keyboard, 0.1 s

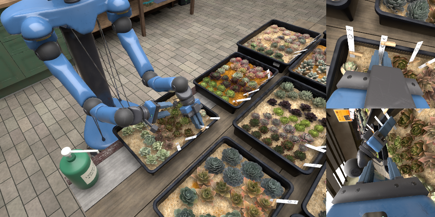R -1 673 603, 77 38 51, -27 92 -27, 40. L 150 771 582, 42 78 -46, -73 0 -68, 14. Camera 839, -2 74 67, 100 3 0

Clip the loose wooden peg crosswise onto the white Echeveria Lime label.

L> f1 x2
